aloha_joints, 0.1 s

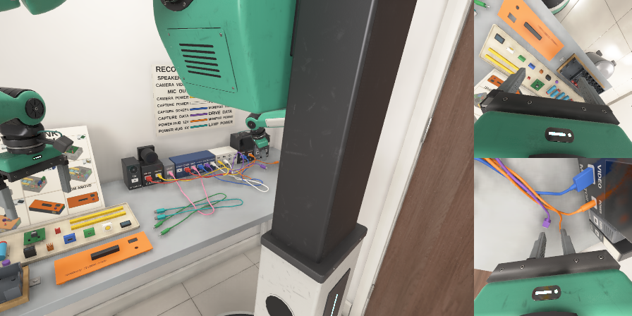R joints 1 43 -18 87 20 -81 135, 448 -544 68, 1 -38 -93, 87 -45 19, 30. L joints 19 68 -52 125 54 -78 77, 368 341 212, 0 0 -100, -41 91 0, 110. Torso joints 840. Base. Camera -291 397 548, 64 -66 -39, -70 -71 5
[0.324, 1.192, -0.915, 2.187, 0.934, -1.360, 1.336, 1.00, 0.011, 0.755, -0.312, 1.514, 0.357, -1.406, 2.353, 0.27, 0.840, 0.000, 0.000, 0.000]

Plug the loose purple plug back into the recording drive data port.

[0.323, 1.192, -0.915, 2.186, 0.934, -1.360, 1.336, 1.00, 0.021, 0.727, -0.288, 1.493, 0.348, -1.444, 2.472, 0.27, 0.841, 0.000, 0.000, 0.000]
